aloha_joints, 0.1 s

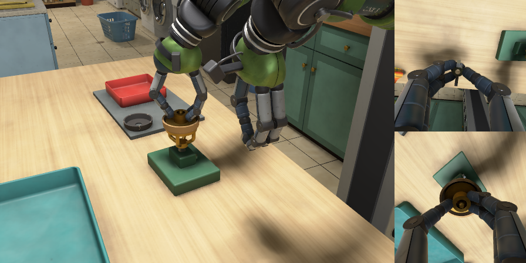R joints -40 32 52 -37 -65 -111, 584 118 960, 0 0 -100, -95 32 0, 22, tips 0 -19 145, 12 19 146, -12 20 146. L joints 23 13 88 41 -108 87, 525 334 1012, 0 0 -100, 15 -99 0, 9, tips 0 11 145, 12 -15 147, -12 -15 147. Torso joints 820. Base. Camera 748 782 1292, -25 -84 -49, -96 29 -1
[0.400, 0.235, 1.536, 0.715, -1.880, 1.510, 0.07, 0.000, 0.011, 0.145, 0.012, -0.015, 0.147, -0.012, -0.015, 0.147, -0.693, 0.551, 0.900, -0.653, -1.131, -1.931, 0.17, 0.000, -0.019, 0.145, 0.012, 0.019, 0.146, -0.012, 0.020, 0.146, 0.820, 0.000, 0.000, 0.000]

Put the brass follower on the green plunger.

[0.400, 0.235, 1.536, 0.715, -1.881, 1.510, 0.00, 0.000, 0.002, 0.141, 0.012, -0.007, 0.144, -0.012, -0.006, 0.143, -0.693, 0.555, 0.879, -0.658, -1.115, -1.918, 0.17, 0.000, -0.020, 0.145, 0.012, 0.020, 0.146, -0.012, 0.021, 0.146, 0.820, 0.000, 0.000, 0.000]
